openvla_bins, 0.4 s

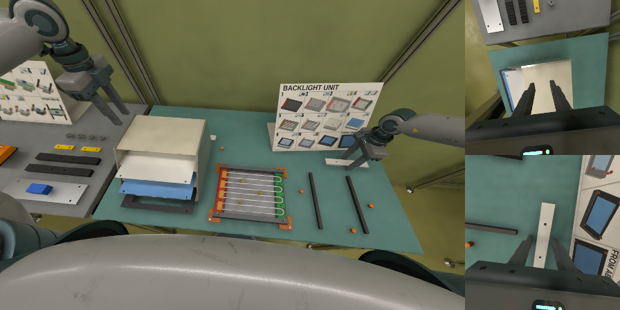R 529 34 715, 0 54 84, 10 -83 54, 53. L -375 -130 520, -1 54 84, 9 -84 54, 40. Base. Head 6 57. Camera 635, 0 -54 -84

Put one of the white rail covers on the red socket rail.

128 129 128 129 128 128 41 128 128 128 128 128 128 79 128 128 128 128 128
